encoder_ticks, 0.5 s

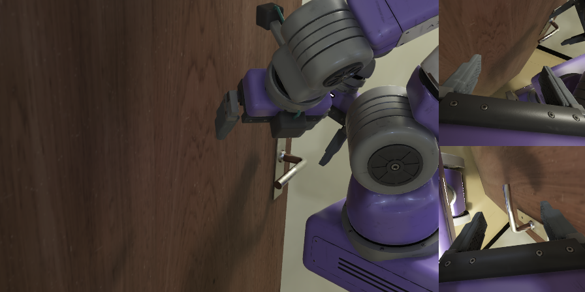R joints -108 27 -56 144 2 14 125, 249 66 1093, 36 20 -91, 88 23 41, 88. L joints 38 -47 -32 142 19 68 71, 145 304 1210, 66 -36 -65, -51 -86 -4, 94. Torso joints 313. Camera -328 851 1477, 65 -65 -38, -70 -71 2
822,2355,1412,3685,2066,2206,3469,88,2479,1516,1678,3662,2261,2824,2858,94,313

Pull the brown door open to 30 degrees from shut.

808,2353,1400,3683,2065,2215,3473,88,2480,1516,1678,3662,2261,2824,2858,94,313
